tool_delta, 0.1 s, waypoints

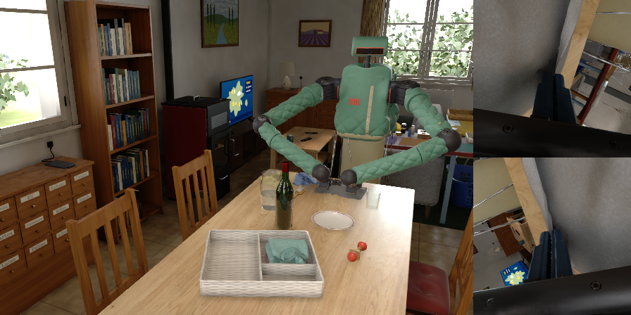R 514 787 2054, 40 54 74, -25 84 -47, 2. L 640 786 1985, 40 53 74, 25 -85 47, 2. Base. Camera 811, 0 30 95, 100 0 0

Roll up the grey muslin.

R500500500499500500499 L500499500500500500499 B500501500
